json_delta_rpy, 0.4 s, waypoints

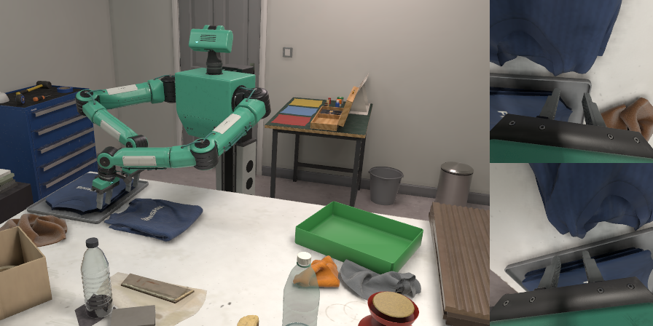R 469 -141 878, 2 -22 -97, 98 17 -2, 39. L 652 -106 878, 5 -22 -97, 98 18 1, 40. Base. Camera 1717 1290 1687, -78 -52 -35, -56 83 2

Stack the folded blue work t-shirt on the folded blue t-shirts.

{"right": {"position": {"x": -19.8, "y": 29.4, "z": 29.9}, "rotation": {"roll": 6.5, "pitch": 1.0, "yaw": 0.1}, "grip": 0.39}, "left": {"position": {"x": 19.6, "y": 35.8, "z": 31.1}, "rotation": {"roll": 6.7, "pitch": 1.2, "yaw": 0.1}, "grip": 0.38}, "base": {"forward": 0.0, "left": -0.1, "turn_left": 0.0}}
